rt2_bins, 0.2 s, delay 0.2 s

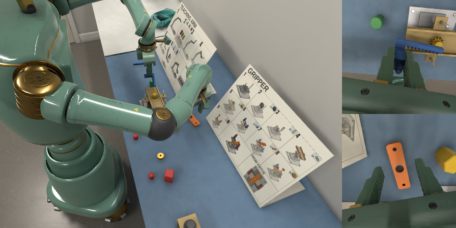R 560 -163 64, -1 0 -100, -97 -24 1, 50. L 428 51 154, 0 2 -100, -15 -99 -2, 15. Base. Camera 260 -754 847, 20 61 -77, 95 -31 0

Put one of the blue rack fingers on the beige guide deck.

0 128 128 128 128 128 128 140 128 127 121 128 128 129 237 128 128 128
